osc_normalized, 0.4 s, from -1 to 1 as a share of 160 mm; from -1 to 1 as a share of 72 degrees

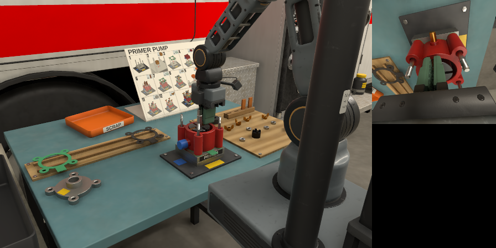R 405 52 113, 0 0 -100, -99 -12 0, 5. Base. Camera -316 539 466, 80 -46 -39, -49 -87 1

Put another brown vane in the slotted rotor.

[0.001, 0.001, -0.030, 0.000, 0.000, 0.000, 0.60, 0.000, 0.000, 0.000]
